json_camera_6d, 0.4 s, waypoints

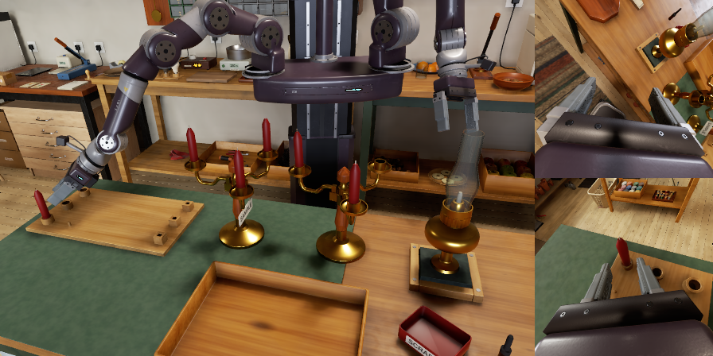R -577 46 1076, -75 64 16, -21 -47 86, 45. L 478 -128 985, 6 100 -7, -91 2 -42, 94. Base. Camera 633, -5 -87 -49
{"right": {"position": [-0.577, 0.046, 1.076], "rotation": [-0.630, -0.607, -0.484, -0.213, -0.465, 0.859], "gripper": 0.045}, "left": {"position": [0.478, -0.128, 0.985], "rotation": [0.417, -0.093, -0.904, -0.907, 0.023, -0.420], "gripper": 0.094}, "base": [0.000, 0.000, 0.000]}

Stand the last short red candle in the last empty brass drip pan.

{"right": {"position": [-0.635, 0.086, 1.087], "rotation": [-0.623, -0.615, -0.483, -0.208, -0.465, 0.861], "gripper": 0.045}, "left": {"position": [0.479, -0.128, 0.985], "rotation": [0.417, -0.093, -0.904, -0.907, 0.023, -0.421], "gripper": 0.094}, "base": [0.000, 0.000, 0.000]}
